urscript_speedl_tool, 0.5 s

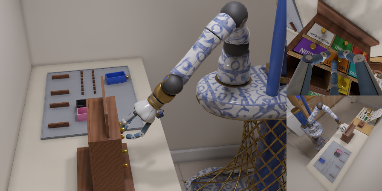R -90 912 1313, -69 72 -9, 13 1 -99, 23, tips 0 -20 147, 17 10 146, -16 9 146. Base. Camera 1871, -1 50 86, 100 3 0

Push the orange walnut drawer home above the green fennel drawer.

speedl(in_tool([0.060, -0.035, -0.048, 0.00, 0.03, 0.00]), a=5)
rq_move(213)
set_thumb([0.000, 0.000, 0.000])
set_index([0.000, 0.000, 0.000])
set_middle([0.000, 0.000, 0.000])
set_base([0.000, 0.000, 0.000])
